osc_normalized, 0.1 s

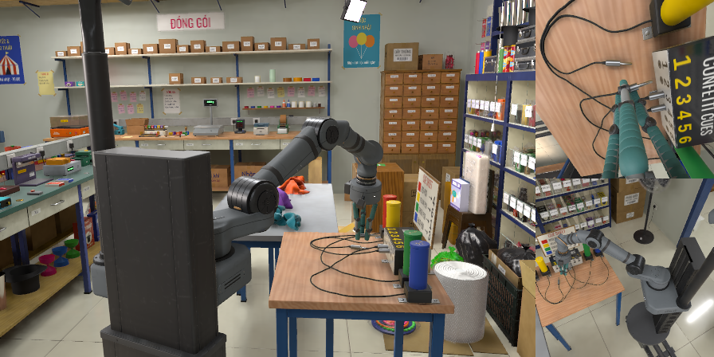R 694 -208 74, 17 10 -98, 76 -65 7, 20. Base. Camera -798 -632 591, 87 46 -20, 46 -89 -2

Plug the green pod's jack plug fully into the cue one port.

[0.062, -0.013, -0.050, 0.014, -0.014, -0.038, 0.86, 0.000, 0.000, 0.000]
